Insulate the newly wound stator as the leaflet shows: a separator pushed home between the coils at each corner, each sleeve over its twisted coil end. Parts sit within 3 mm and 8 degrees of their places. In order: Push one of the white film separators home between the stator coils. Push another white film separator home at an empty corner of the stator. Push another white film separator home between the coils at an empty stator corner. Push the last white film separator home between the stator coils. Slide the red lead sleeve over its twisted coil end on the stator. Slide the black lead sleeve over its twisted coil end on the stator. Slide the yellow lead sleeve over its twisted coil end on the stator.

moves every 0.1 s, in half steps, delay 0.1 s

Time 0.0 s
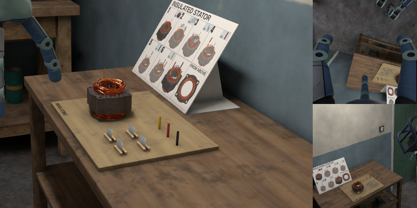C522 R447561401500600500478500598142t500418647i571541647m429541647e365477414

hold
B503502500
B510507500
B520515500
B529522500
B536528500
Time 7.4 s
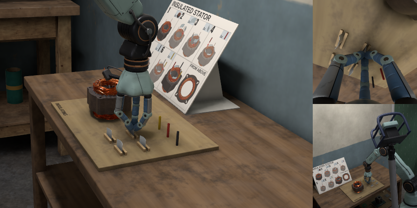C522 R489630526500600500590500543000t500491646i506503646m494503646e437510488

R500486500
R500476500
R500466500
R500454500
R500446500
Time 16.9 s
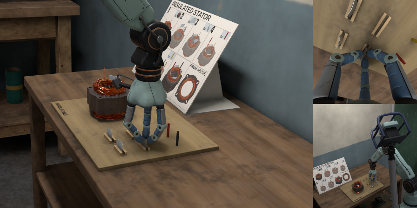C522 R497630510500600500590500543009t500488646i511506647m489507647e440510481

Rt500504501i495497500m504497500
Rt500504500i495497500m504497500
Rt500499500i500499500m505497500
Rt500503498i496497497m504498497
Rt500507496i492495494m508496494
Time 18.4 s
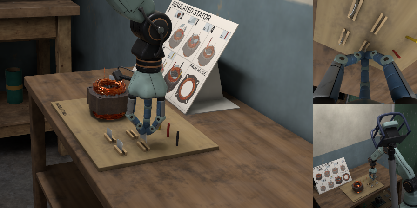C522 R497624510500600500590500543000t500492647i506504646m494504646e438507480

R500456500
R500470500
R500484500
hold
hold
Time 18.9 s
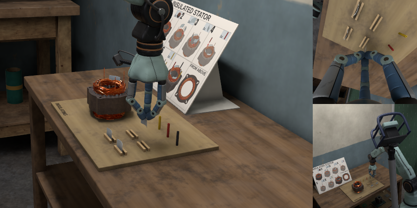C522 R497615510500600500590500543000t500491647i506503646m494504646e435503478

hold
R495490513500510500500
R490474531500522500500
R482456553500528500500
R474442572500532500500
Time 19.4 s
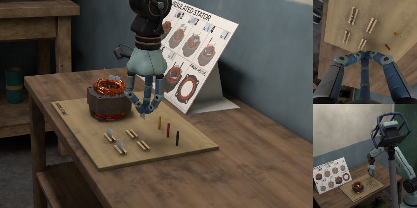C522 R495610517500600500595500531000t500491647i506503646m494504646e432501480

R470434582500534500500
R469436586500534500500
R468448592500534500500
R465462597500534500500
R462482601502534500500
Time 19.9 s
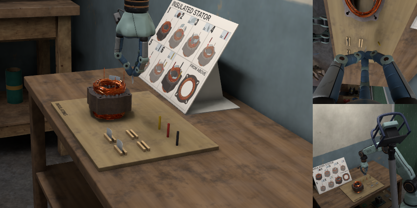C522 R486595540501600499600499499000t500491647i506503646m494504646e426500488

R463502597502534500500
R474534572502534500500
R485558544502532500500
R494554519502528500500
R497538504500522500500
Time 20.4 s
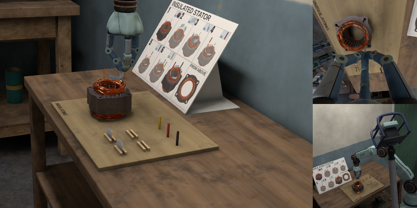C522 R480604557500600500595500470000t500491647i506503646m494504646e427507498

R498518498500512500500
hold
R502500500
hold
hold
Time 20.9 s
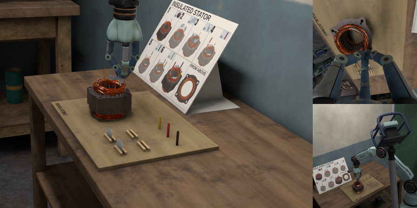C522 R480606557500600500594500465000t500491647i506503646m494504646e427508498

hold
R500502498
R500506498
R500512500
R500514500
R500510500
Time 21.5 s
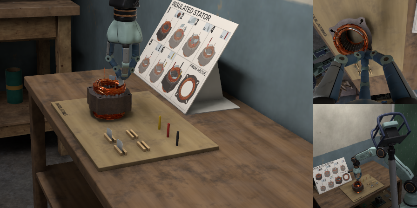C522 R480607557500600500594500465000t500491647i506503646m494504646e428509499

hold
hold
hold
R500506500
R500512500
R502514500
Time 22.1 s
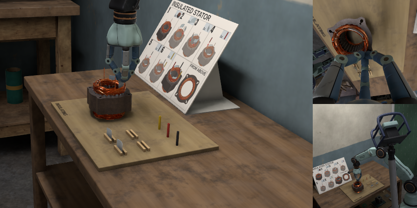C522 R480609557500600500594500465000t500491647i506503646m494504646e428509499

R502512498
R500508498
R500506500
hold
hold
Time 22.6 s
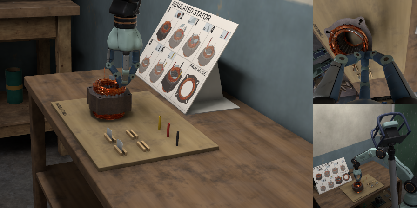C522 R480611557500600500594500465000t500491647i506503646m494504646e429510499

Rt500505498i494497497m506497497
Rt500502499i498499499m502499499
Rt500499500i501501500m499501500
Rt500497500i503502500m497502500
R500504500t500495500i505503500m495503500
Rt500495500i505503501
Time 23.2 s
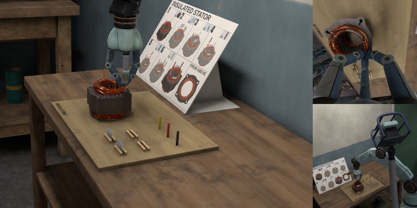C522 R480612557500600500594500465004t500488647i508504645m492505645e429510500

Rt500497499i505503501m495503501
Ri506503502m495503502
Ri506503502
Ri504502501m495503502
Ri500500501m499500500
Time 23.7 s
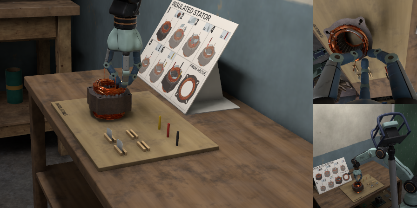C522 R480612557500600500594500465015t500485646i514508647m487508647e429510500

Ri499499500m501499500
Rt500501501i498499500
R500498500
R500484500
R500468498500498500500
R498444489500490500500
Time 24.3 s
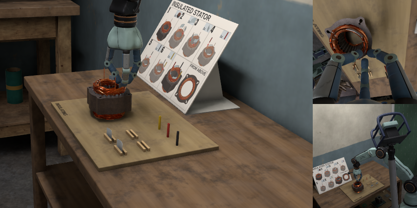C522 R480610557500600500594500465013t500486647i513507647m487507647e428510499

R497430475500480500500
R494442448500472500500
R492468425500468500500
R490500415500468502500
R490526415500466502500
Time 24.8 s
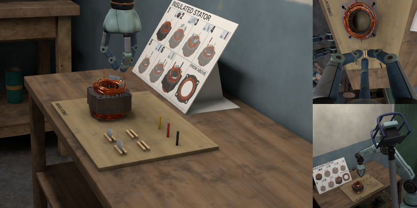C522 R478598541500600501599500490013t500486647i513507647m487507647e423497487

R490548425498466502500
R492562435498468500500
R493572442500466500500
R494574448500466500500
R493572460498466500500
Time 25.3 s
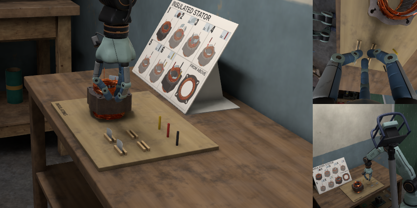C522 R476613525500600501598500519013t500486647i513507647m487507647e424496482

R495564473498468500500
R499546484500472500500
R500530492500478500500
R500514498500488500500
hold
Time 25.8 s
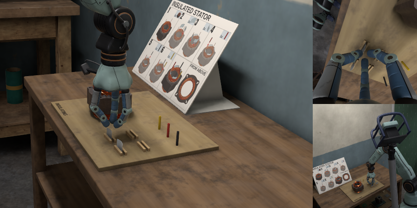C522 R476626520500600500590500543013t500486647i513507647m487507647e429500484

hold
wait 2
R498512500
R498522500
R500522500
R500516500
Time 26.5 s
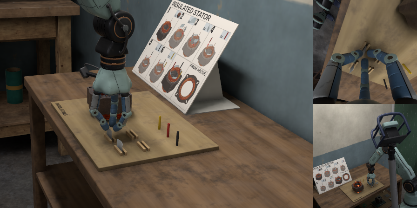C522 R476629520500600500590500543013t500486647i513507647m487507647e431502485

hold
hold
R500500500
Rt500506500i495497500m505498500
hold
Rt500506500i495497500m505497500
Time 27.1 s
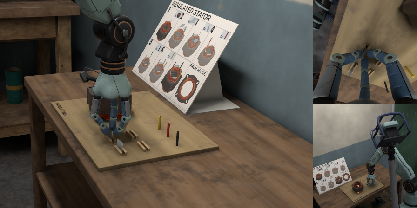C522 R476630520500600500590500543011t500487647i512507647m488507647e431503485

Rt500506500i494497500m505497500
Rt500502499i498499499m501499499
Rt500504497i495496496m505497496
R500502500500502500500t500508495i491494493m509494493
Rm508494495
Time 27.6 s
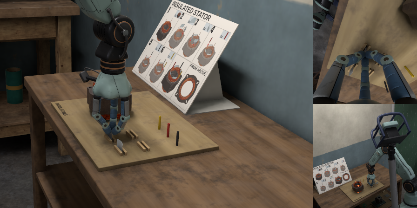C522 R476630520500600500590500543001t500492647i507505647m492505647e431503485

Rt500507496i493495495m507495496
R500496500
R500490500
R500480500
R500470500
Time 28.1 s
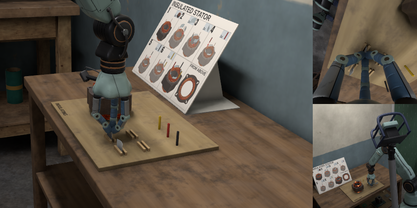C522 R476629520500600500591500542000t500493646i506504646m494505646e430502484

R500458500
R500450500
R500452500
R500462500i494494496
R502476500
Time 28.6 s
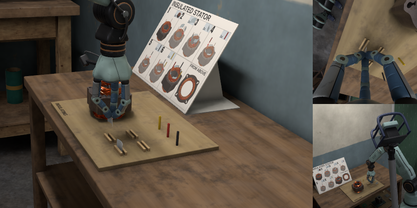C522 R476618519500600500591500542000t500493646i507504646m494505646e425496481

hold
R500498500
hold
hold
R499492504500510500500
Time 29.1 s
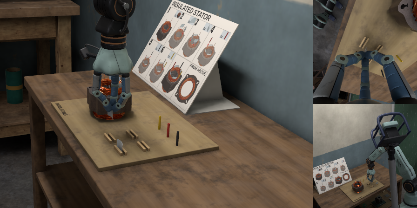C522 R476615519500600500591500542000t500492646i507504646m494504646e425495480

R498482510500522500500
R497476514500532500500
R496476511500536500500
R498474512500538500500
R497474514500538500500
